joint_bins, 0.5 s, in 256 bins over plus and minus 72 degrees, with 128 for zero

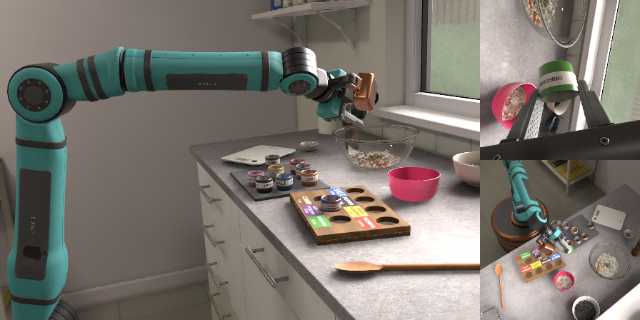R joints 32 5 89 46 41 22, 804 -342 212, 86 2 -52, 50 21 84, 43. Camera -75 -1156 410, 52 81 -25, 83 -56 -7

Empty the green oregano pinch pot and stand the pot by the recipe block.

136 119 141 81 122 96 82
